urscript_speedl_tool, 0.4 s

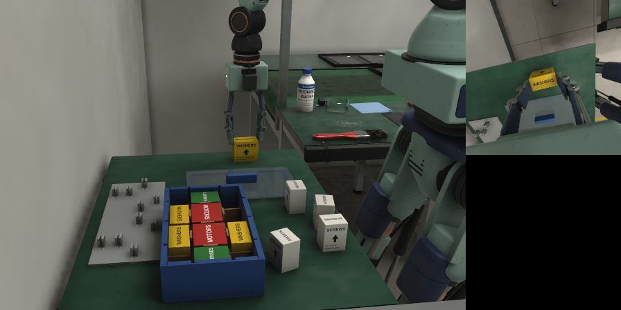R 33 389 1059, 0 100 0, 99 0 16, 61. Camera 1217, 0 39 92, 100 0 0

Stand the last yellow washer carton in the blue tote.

speedl(in_tool([-0.047, -0.013, -0.078, 0.00, 0.00, -0.09]), a=5)
rq_move(159)
